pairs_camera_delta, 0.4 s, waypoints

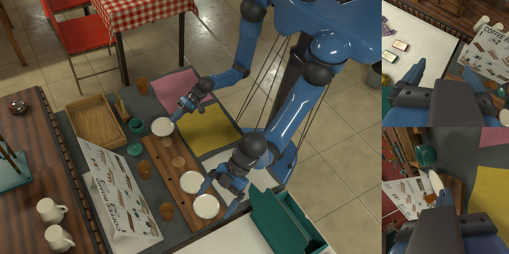R -82 -34 1582, -68 71 19, 46 21 86, 2. L 71 232 1039, -49 82 30, -72 -57 39, 94. Base. Camera 2130, 3 -59 -81

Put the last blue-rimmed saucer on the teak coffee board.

R: position x=+57 y=+97 z=-73 rotation rx=+0.0 ry=-4.8 rz=-6.0 grip=-2 | L: position x=+0 y=+0 z=+0 | base forward=+0 left=+0 turn_left=+0.0
